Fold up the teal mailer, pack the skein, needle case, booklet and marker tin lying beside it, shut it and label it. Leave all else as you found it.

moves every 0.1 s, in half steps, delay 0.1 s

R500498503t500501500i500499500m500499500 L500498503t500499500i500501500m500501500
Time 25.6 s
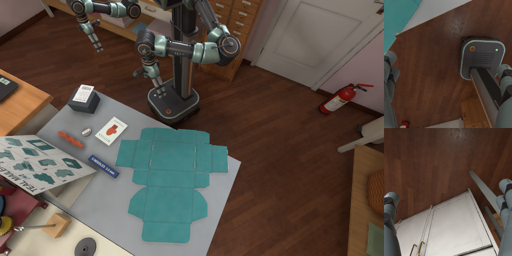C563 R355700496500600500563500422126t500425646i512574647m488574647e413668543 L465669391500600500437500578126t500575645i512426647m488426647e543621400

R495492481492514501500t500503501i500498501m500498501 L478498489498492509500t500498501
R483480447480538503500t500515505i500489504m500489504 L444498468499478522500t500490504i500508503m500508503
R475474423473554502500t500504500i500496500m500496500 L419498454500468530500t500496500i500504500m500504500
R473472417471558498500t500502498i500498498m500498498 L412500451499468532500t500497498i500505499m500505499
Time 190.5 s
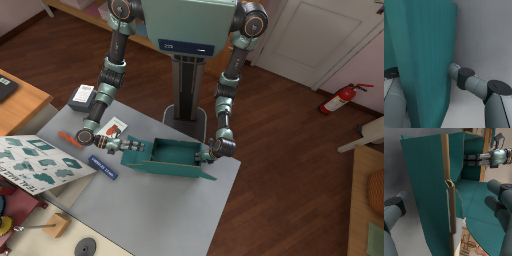C563 R450705319591541492541409496101t500440646i512559647m488558647e415667399 L527721312467594501594533492002t500507641i512487645m488487646e554673390

R532462497500500487500t500497499i500503499m500504499
R538462496500500487500t500498499
R545468497499500484500
R552478497497500480500i500501500
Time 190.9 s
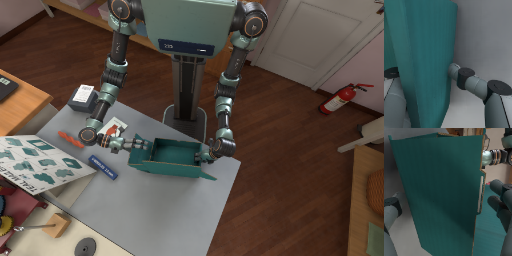C563 R456698318594534492534406497110t500436645i512562647m488562647e418668400 L527721312467594501594533492002t500507641i512487645m488487646e554673390

R548486496499500482500t500500501
R527494498500500490500
R510498500t500501501
R502500501500500497500
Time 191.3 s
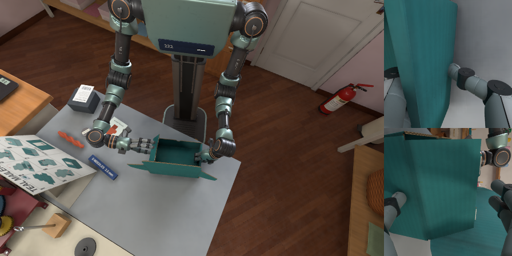C563 R465694317597524492524403497111t500435645i512563646m488563646e423670400 L527721312467594501594533492002t500507641i512487645m488487646e554673390

hold
hold
R502504501t500504500i500499500m500499500
R500510500500500497500t500508501i500494501m500493501
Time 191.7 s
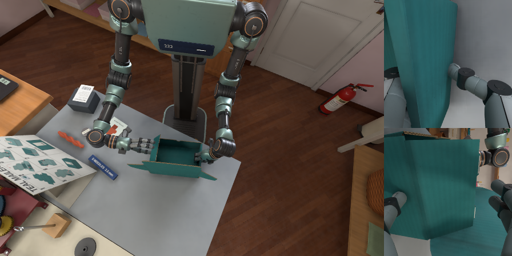C563 R465694317597523492523403498111t500435645i512563646m488563646e423670400 L527721312467594501594533492002t500507641i512487645m488487646e554673390

R500512500t500518502i500485502m500485502
R500510500501500496500t500521502i500483502m500483502
R503510500499500494500t500528499i500479500m500479500
R504510501t500525498i500482499m500482499
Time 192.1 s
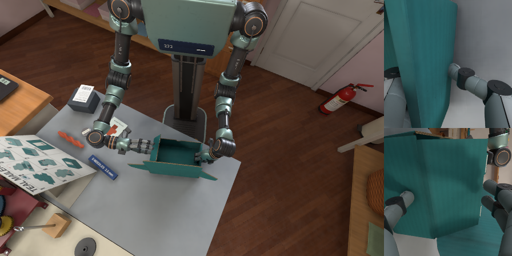C563 R464697318597522492522402497085t500448647i512551648m488551648e422670399 L527721312467594501594533492002t500507641i512488645m488487646e554673390

R506510499499500494500t500522495i500483497m500483497
R503510500499500492500t500518494i500483496m500483496
R500510500500500490500t500491501i500502500m500502500
R497510500499500492500i500506501m500506501
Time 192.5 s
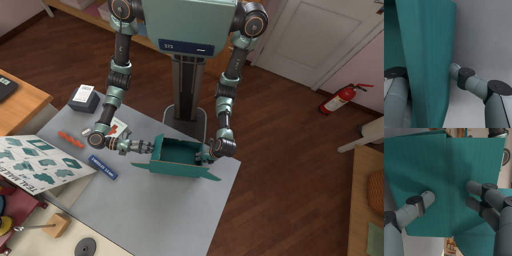C563 R464699317598519492518402498035t500476643i512528646m488528645e423669398 L527721312466594501594534492002t500507641i512488645m488488645e554673390

R499510502499500492500t500479504i500510502m500510502 Lt500480489i500520491
R504508501499500492500t500488502i500501500m500501500
R507508500499500492500i500499500m500499500
R507512500500500490500t500500501i500496500m500496500
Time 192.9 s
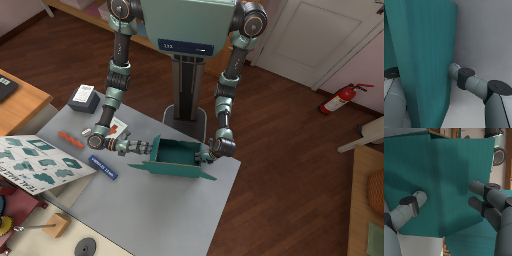C563 R462701318599513492513401499056t500462645i512535647m488535647e423669396 L527721312467594501594533492002t500507641i512488645m488488646e554673390

R507512500500500490500t500504500i500495500m500495500
R507512500500500490500t500508500i500495500m500495500
R507510500500500490500t500504500i500495500m500495500
R507508500t500504501i500495500m500495500
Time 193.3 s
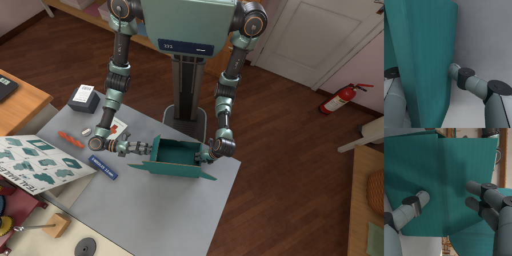C563 R461703318599508492508400499045t500468645i512530647m488530647e423668393 L527721312467594501594533492002t500507641i512488645m488488646e554673390

R510504500499500504500t500503501i500496500m500496500
R513500500499500517500t500499501i500499500m500499500
R513496500502500524500t500504500i500495499m500495499
R516496499502500527500t500509498i500490498m500491498
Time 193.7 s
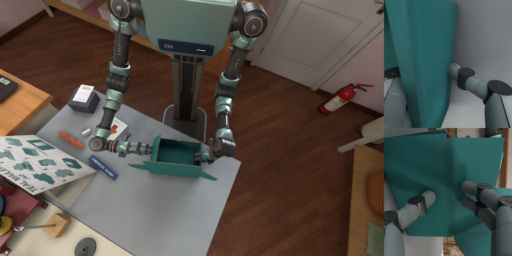C563 R462705318599512492512401499034t500475644i512525647m488525646e423668394 L527721312467594501594533492002t500507641i512488645m488488646e554673390

R516496499502500527500t500512497i500489497m500489497
R513498500501500526500t500505499i500495499m500496499
R513498500502500527500t500501500i500498500m500499500
R516500499502500527500t500498501i500501501m500502501
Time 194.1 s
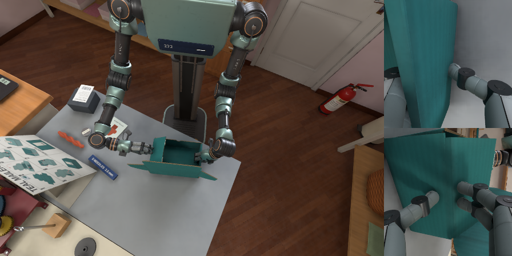C563 R463704318595531492531405497022t500480643i512519645m488519645e423670398 L527721312467594501594533492002t500507641i512488645m488488646e554673390

R516502499502500527500t500497501i500502501
R516506499502500527500t500496501i500502501m500502501
R514510501504500528500m500502501
R514510501504500528500i500501501
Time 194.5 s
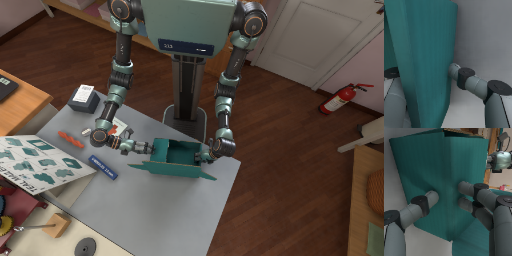C563 R464704317587548493548412496026t500478644i512521646m488521646e425671400 L527721312467594501594533492002t500507641i512488645m488488646e554673390

R513512500503502530500t500497501
R512514501503502530500m500501500
R512516501504500528500
R510516500503500525500
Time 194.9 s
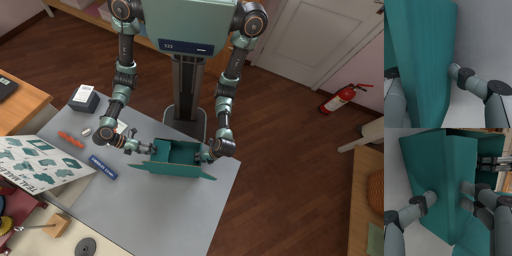C563 R466706317576565493565424495030t500476644i512523646m488523646e430672400 L527721312467594501594533492002t500507641i512488645m488488646e554673390

R506512502501500518500t500500501m500498500
Rt500502500i500496499m500496500
Rt500503500
Rt500502500m500497500
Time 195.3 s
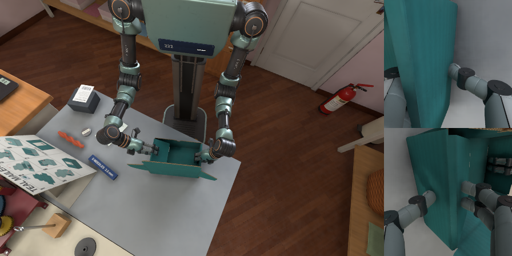C563 R466708317567574494573432494031t500476645i512524647m488524646e435672399 L527721312467594501594533492002t500507641i512488645m488488646e554673390

Rt500501500i500497499
Rt500499501i500498500m500498500
R503508502502500507500m500499500
R503512502502500514500
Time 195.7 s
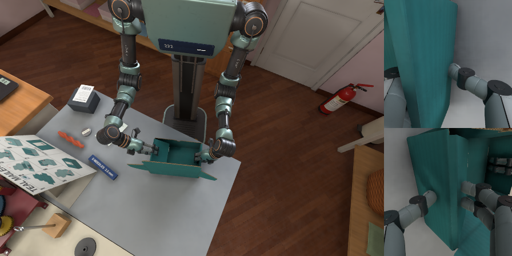C563 R466708317567574494574433494031t500476645i512524646m488524647e435672399 L527721312467594501594533492002t500507641i512488645m488488646e554673390

R503514502503500520500t500499500i500498500
R503516502503500522500
R502516501503500522500i500499500m500499500
R499514502502500524500
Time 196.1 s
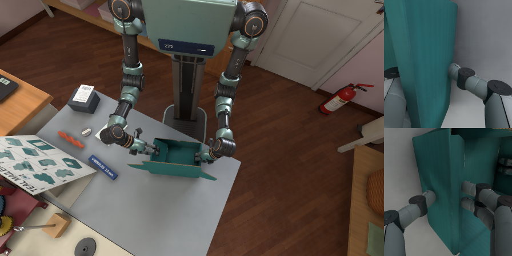C563 R467710317558581495581442493032t500475645i512524647m488524647e440673398 L527721312467594501594533492002t500507641i512488645m488488646e554673390

R497512500502500524500
R497510500503502522500
R497508500502502517500
Ri500500499m500500499
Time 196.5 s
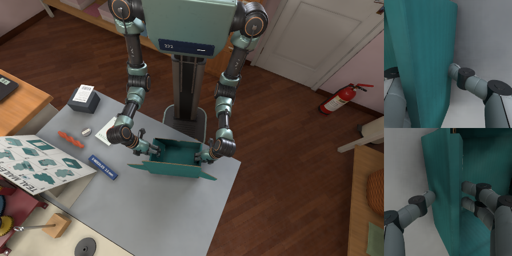C563 R467712317545589496589455492033t500475645i512524647m488524647e447672397 L527721312467594501594533492002t500507641i512488645m488488646e554673390

R496504502m500500499
Rm500499500
Ri500499500m500499500
R500500500500500500500 L500500500500500500500
